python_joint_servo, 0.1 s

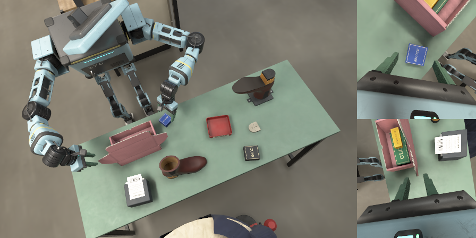R joints 118 23 -71 46 -79 95 -65, 665 -187 232, 0 42 -91, 100 2 1, 36. L joints 99 56 -78 111 -97 72 -9, 504 221 72, 16 -29 -94, -88 -47 0, 90. Torso joints 412. Base. Camera 1157 187 1376, -42 6 -91, 36 93 -10
right.servo_j([2.062, 0.407, -1.239, 0.808, -1.385, 1.665, -1.135])
right.gripper.move(0.036)
left.servo_j([1.729, 0.974, -1.366, 1.931, -1.694, 1.258, -0.154])
left.gripper.move(0.090)
torso.move(0.412)
base.move(0.000, 0.000, 0.000)

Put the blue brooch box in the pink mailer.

right.servo_j([2.062, 0.407, -1.239, 0.810, -1.385, 1.665, -1.134])
left.servo_j([1.680, 0.947, -1.386, 1.902, -1.744, 1.211, -0.164])
